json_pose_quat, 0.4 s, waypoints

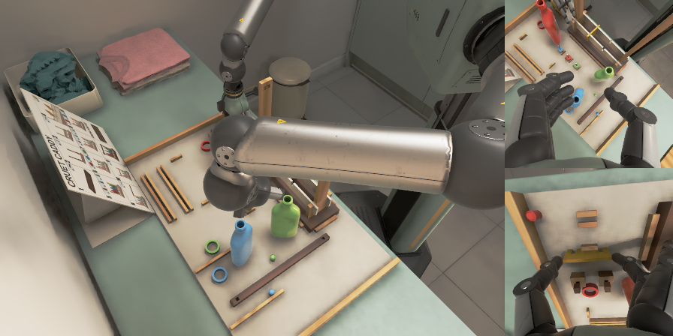R 579 -134 50, 1 0 -100, -52 85 -1, 76, tips 0 -50 145, 23 101 130, 0 43 147, -23 100 131. L 544 298 310, -18 -51 -84, -95 30 3, 46, tips 0 33 144, 23 -31 146, 0 -31 146, -23 -32 146. Base. Camera 569 718 949, -3 -60 -80, -100 7 -1
{"right": {"position": [0.579, -0.134, 0.050], "rotation": [0.007, -0.271, 0.963, -0.002], "gripper": 0.076, "thumb": [0.000, -0.050, 0.145], "index": [0.023, 0.101, 0.130], "middle": [0.000, 0.043, 0.147], "ring": [-0.023, 0.100, 0.131]}, "left": {"position": [0.544, 0.298, 0.310], "rotation": [0.234, 0.569, -0.773, 0.156], "gripper": 0.046, "thumb": [0.000, 0.033, 0.144], "index": [0.023, -0.031, 0.146], "middle": [0.000, -0.031, 0.146], "ring": [-0.023, -0.032, 0.146]}, "base": [0.000, 0.000, 0.000]}

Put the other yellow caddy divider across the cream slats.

{"right": {"position": [0.578, -0.134, 0.044], "rotation": [0.007, -0.271, 0.962, -0.003], "gripper": 0.058, "thumb": [0.000, -0.041, 0.145], "index": [0.023, 0.103, 0.129], "middle": [0.000, 0.040, 0.147], "ring": [-0.023, 0.103, 0.129]}, "left": {"position": [0.543, 0.298, 0.310], "gripper": 0.047}}
